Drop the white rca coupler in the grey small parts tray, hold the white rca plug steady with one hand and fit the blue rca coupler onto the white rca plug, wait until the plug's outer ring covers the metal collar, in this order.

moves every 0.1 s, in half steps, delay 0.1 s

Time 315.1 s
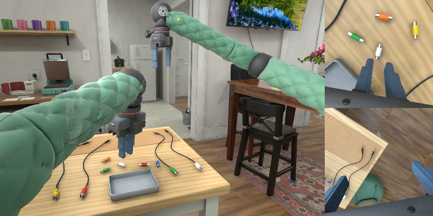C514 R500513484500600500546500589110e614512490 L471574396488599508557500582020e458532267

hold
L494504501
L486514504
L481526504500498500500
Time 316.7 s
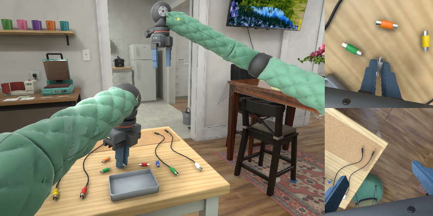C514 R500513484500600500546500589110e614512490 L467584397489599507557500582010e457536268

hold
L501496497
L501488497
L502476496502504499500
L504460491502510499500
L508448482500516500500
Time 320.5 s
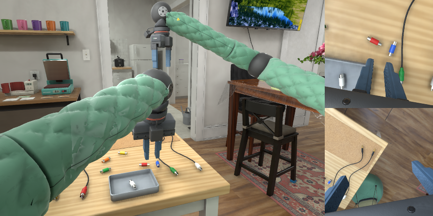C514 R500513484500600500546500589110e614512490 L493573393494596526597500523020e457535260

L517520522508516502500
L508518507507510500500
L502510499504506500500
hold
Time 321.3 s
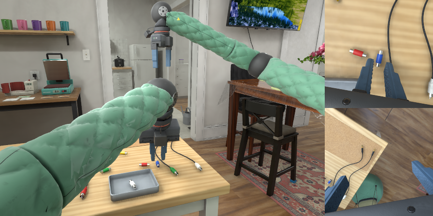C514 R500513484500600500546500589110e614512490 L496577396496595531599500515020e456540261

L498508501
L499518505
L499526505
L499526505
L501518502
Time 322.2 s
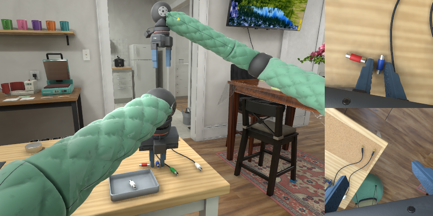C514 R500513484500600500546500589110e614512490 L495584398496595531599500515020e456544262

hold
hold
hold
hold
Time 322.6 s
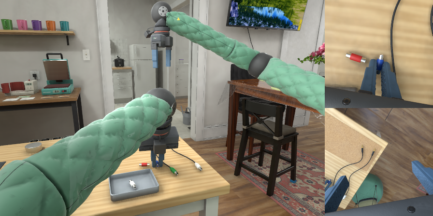C514 R500513484500600500546500589110e614512490 L495584398495595530599500515010e456543263

hold
R503498494500500500460 L502494499
R507510475499504498460e501490497 L502478499501500497500
R513524455498510497460e516474495 L504458495502500492500
R523536431497516495460e527462494 L517446486504498484500
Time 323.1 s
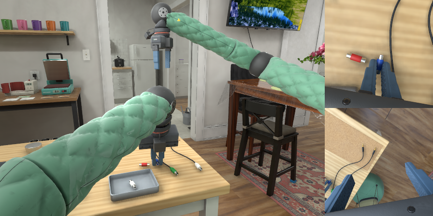C514 R501516479501600499549500587070e617509490 L495580398498595531599497515010e456542262

R527546415497520495460e528458493 L533448474505494476500
R528554405496522493471e521464492 L557460458505494469500
R527558403494522494500e508488498 L573476446508494465500e500534452
R527562403493522492500e499510503 L584490437508494463500e502546443
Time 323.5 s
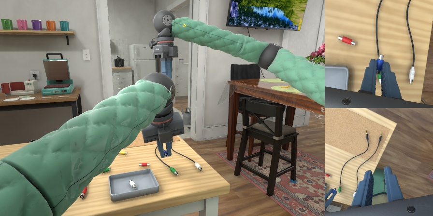C514 R506528461505600496562500579020e624502489 L506572390515592535595477519010e456545254

R528560405492524493500e494518506 L591496433508494463500e503552441
R529560402492524493500e491520505 L593498432508494463500e508558438
R530560400493524495500e489518504 L594498434508494463500e509556439
R530562400493522495500e483518503 L580498442507494468500
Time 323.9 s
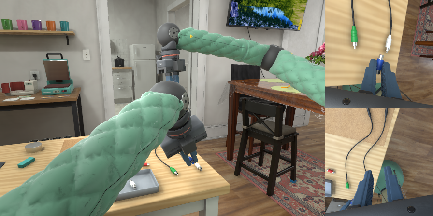C514 R512541442509599490574500567020e625504490 L524571377536584542585453521010e457554241

R530560400493522495500e483518503 L562498455505496476500
R528560401492522493500e478516501 L536498474504498486500
R528562401492524493500e474526503 L515498489
R527560403493524495500e473534506
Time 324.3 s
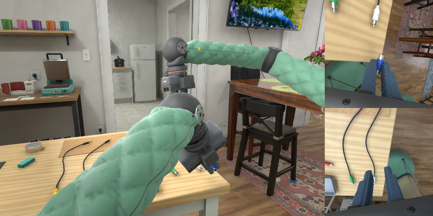C514 R518554422511598484584500554020e623507490 L532571371544578545579443522010e458558236

R529562402491522496500e471530503
R529560402491522496500
R527558408491522496500 L501498497
R524558421491522496500
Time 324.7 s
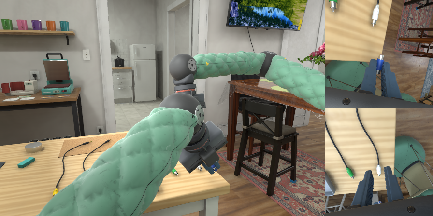C514 R523567403510597477592500540020e619511491 L532571371544578545579443522010e458558235

R515552443492522498500
R508542465493518500500e490518503
R506530483495512499500
R503514494497508499500
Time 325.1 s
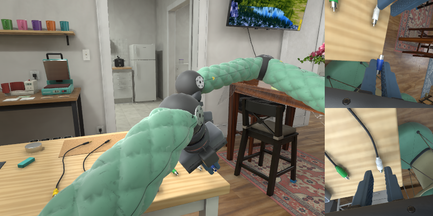C514 R526577395509595471596500528020e617514491 L532572371544578545579443522010e458558235

R501504497
hold
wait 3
R502494496 L502498499
hold
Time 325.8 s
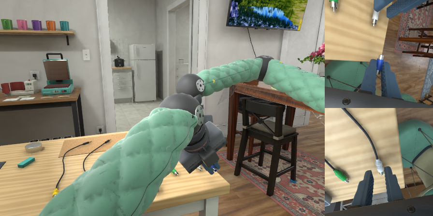C514 R526577395508595471596500526020e617515491 L532572371544578545579443522010e458558235

L502498499
hold
hold
R502506496
R503518494500498500500
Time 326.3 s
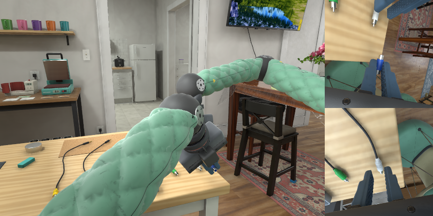C514 R526578394508595471596500526020e617515491 L532572371544578545579443522010e458558236

R505526493
R504526495
R503516498
R502508499
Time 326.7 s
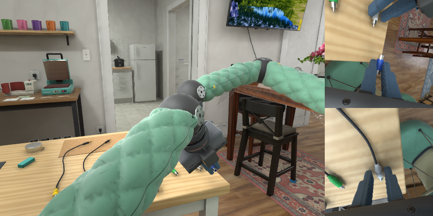C514 R526583394508595470596500527020e616518492 L532572371544578545579443522010e458558236

hold
R501498497
R501496497500500500480
hold
hold
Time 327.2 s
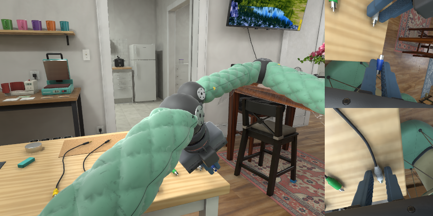C514 R526583393508595470596500527013e616518492 L532572371544578545579443522010e458558236

hold
hold
R501492497499500503500
R501486497499500505500
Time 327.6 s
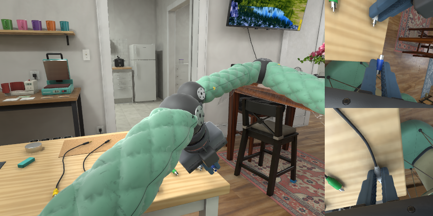C514 R526583394508595470596500527010e617518492 L532572371544578545579443522010e458558236

R501480497496500514500
R501480497494500522500e537506511 L503498501
R502482499490500531500 L500504512
R502484499491500536500 L496510525
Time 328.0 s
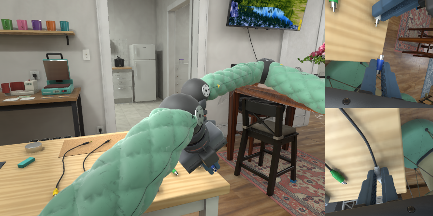C514 R526580393497594467595512527010e625519494 L532572371544578545579443522010e458559237

R500486500489500537500 L493514539
R499486498489500537500 L490514543
R501486497489500537500 L492512535
R501486495489500537500 L494506522
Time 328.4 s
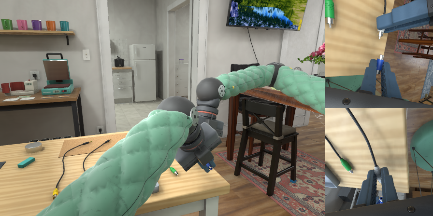C514 R526578394473588460589539525010e638526497 L531575379544578544579443522010e457561244

R500488496490500531500 L499500510
R501490497492500523500
L499498498
R501496497500500504500
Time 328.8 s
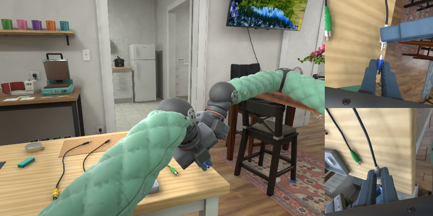C514 R526576393457578455579557522010e647530498 L530576382544578545579443522010e457562245

hold
hold
L502496499499498498500
L503496501497496499500
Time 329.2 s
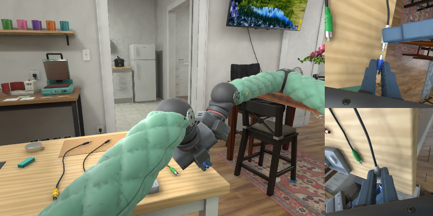C514 R526576393456578456579557523010e647530498 L530576382544578545579443522010e457562245

L504498502497496499500
L503498501497498499500
L500498500
hold
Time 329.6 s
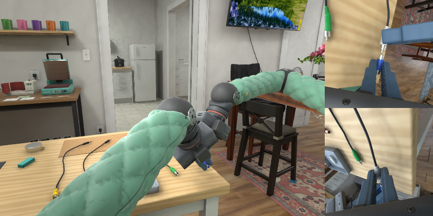C514 R526576393456578456579557523010e647530498 L530576383544579544578443525010e457561247

hold
L501496497500498500500
hold
hold
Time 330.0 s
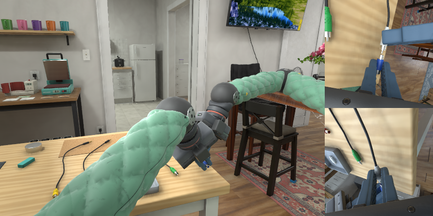C514 R526576393456578456579557523010e647530498 L530576383543579544578443526010e457561247

L502498499
L500498500
L499498503
L499498505
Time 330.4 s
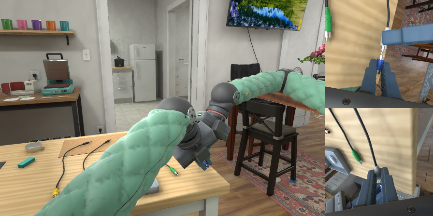C514 R526576393456578456579557523010e647530498 L530576383543579544578443526010e457561247

L500498504
L499498503
hold
hold
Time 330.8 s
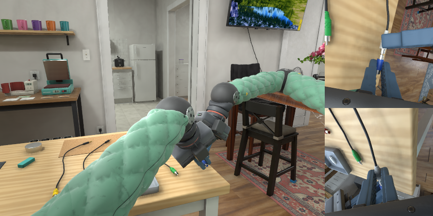C514 R526576393456578456579557523010e647530498 L530576384544579544578443526010e457561248

hold
L501498502
L500498504
L498498508
L497498511
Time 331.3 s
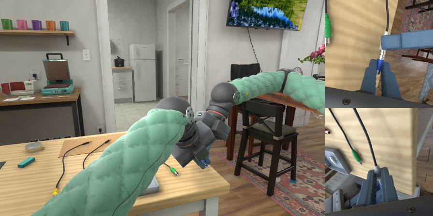C514 R526576394456578456579557523010e647530498 L529576385544579544578443526010e457561249

L497498511
L496498514
L495498512
L497498511
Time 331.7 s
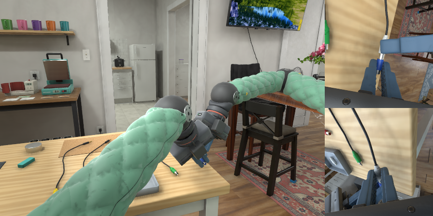C514 R526576394456578456579557523010e647530498 L529576387544579543578443526010e457561251

hold
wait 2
L500498500
L501498495e501500497
R502498492e493498500 L502498492
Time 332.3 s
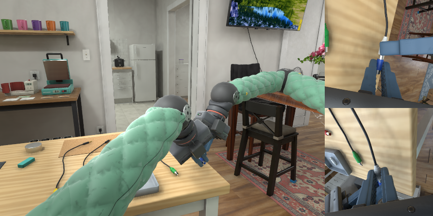C514 R526576394456578456579557523010e647530498 L529576387544579543578443526010e457561251

L504498491
hold
hold
R500496500500502500500
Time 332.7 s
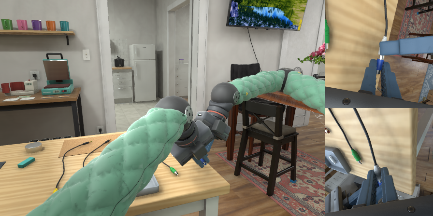C514 R526576393456578455579557523010e647530498 L529576387543579544578443526010e457560250

L501496495
hold
L501498495500502500514
L500498496500502500512
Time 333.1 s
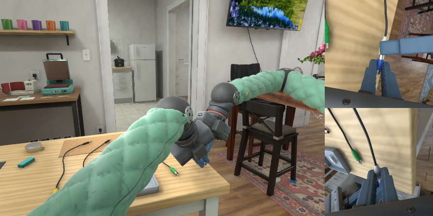C514 R526576393456578455579557522010e647530498 L529576386543579544578443526010e457560250

hold
R499496498 L501496497
L501494497
L494486490
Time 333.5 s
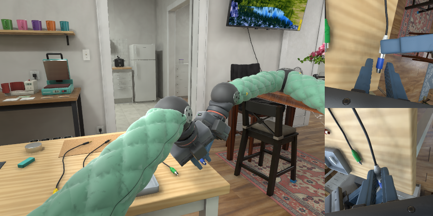C514 R526576393456578456579557522010e647530498 L529576386544579544578443525022e457560250

L484476480
R501498497501500495500 L466460462
R501500497505500488500 L450448446
R501504497507500480500 L439440434e508478426
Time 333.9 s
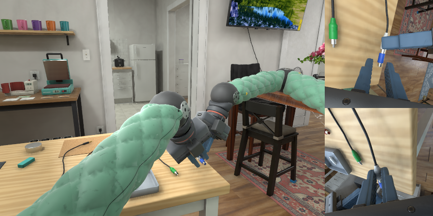C514 R526576394458579456580555522010e645529498 L524570381544579544578443525022e457558241

R501508497508500470500 L438442432e510478425
R502510496511500463500 L452452445
R502510499513500462500 L465466460
R502508499513500462500e425464486 L484480480
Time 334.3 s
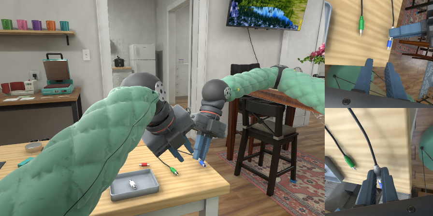C514 R526578393476589461590535525010e633524496 L513560369544578544578443525022e459554228

R502508499510500462500 L495492491
R502508499509500464500
R502510499510500469500
R502512496509500479500
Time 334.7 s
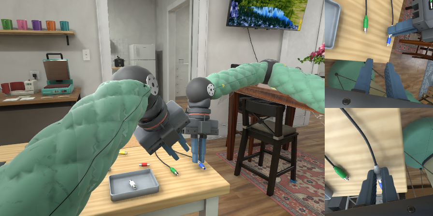C514 R526581394500595468596509527010e620518493 L511559368544579544578443525022e459554227

R502512496505500488500
R502508499 L503496498
R500504500499500498515
R502502499500500500512
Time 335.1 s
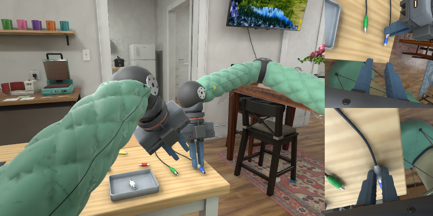C514 R526583393508595470596500527010e616518492 L511559368544579544578443525022e459554227

hold
hold
hold
hold
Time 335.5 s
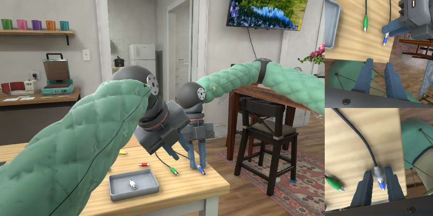C514 R526584393508595470596500527022e616518492 L511559368544579544578443525022e459554227

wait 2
R500482504
R501466513
R501440530e519486501
R503420542e531478501
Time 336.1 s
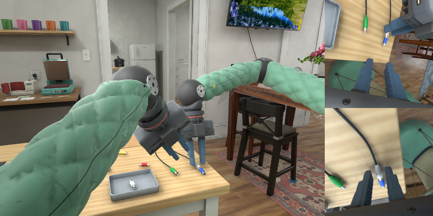C514 R526579395508595470596500527022e619516492 L511559368544579544578443525022e459554227

R505406553e538474501
R505408553
R504422546
R503444533
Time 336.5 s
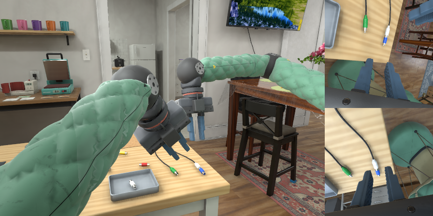C514 R527561406508595470596500527022e628512493 L511558368544579544578443525022e459554227

R501468518 L499498498
hold
hold
hold
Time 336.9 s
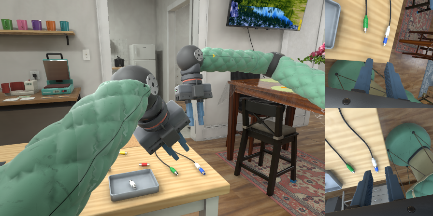C514 R527556410508595470596500527022e629511493 L511559368544579544578443525022e459554227

hold
hold
hold
hold
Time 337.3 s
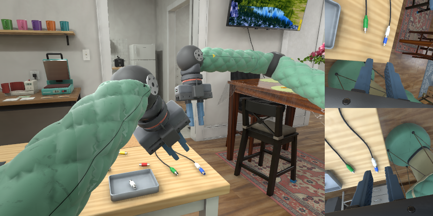C514 R527556410508595470596500527022e629511493 L511559368544579544578443525022e459554227

hold
hold
hold
hold
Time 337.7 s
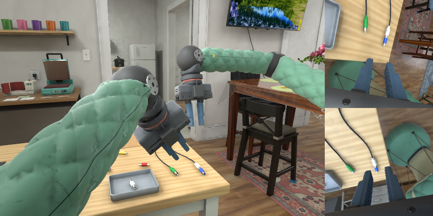C514 R527556410508595470596500527022e629511493 L511559368544579544578443525022e459554227

hold
hold
hold
hold
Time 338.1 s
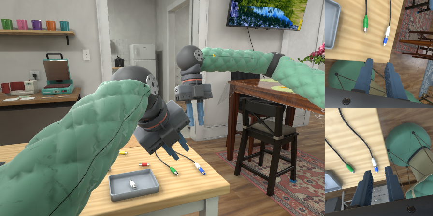C514 R527556410508595470596500527022e629511493 L511559368544579544578443525022e459554227

hold
hold
hold
hold
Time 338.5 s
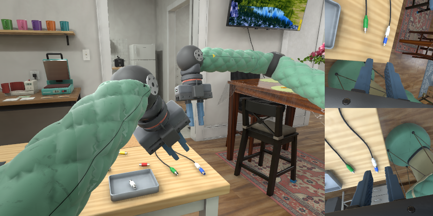C514 R527556410508595470596500527022e629511493 L511559368544579544578443525022e459554227

done
